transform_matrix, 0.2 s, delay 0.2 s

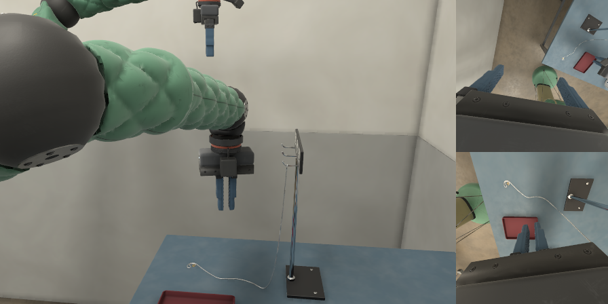R 722 62 210, 0 -1 -100, 100 7 0, 12. L 696 438 514, 0 0 -100, 0 -100 0, 110. Camera 677 -707 558, 6 96 -29, 100 -6 0
right matrix: -0.069 0.998 0.000 0.722 0.998 0.069 -0.007 0.062 -0.007 -0.001 -1.000 0.210; gripper: 0.012
left matrix: 1.000 0.000 -0.003 0.696 0.000 -1.000 -0.001 0.438 -0.003 0.001 -1.000 0.514; gripper: 0.110

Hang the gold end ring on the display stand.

right matrix: -0.402 0.916 0.003 0.694 0.916 0.402 -0.001 0.104 -0.002 0.003 -1.000 0.123
left matrix: 1.000 0.000 -0.001 0.695 0.000 -1.000 0.000 0.438 -0.001 0.000 -1.000 0.515
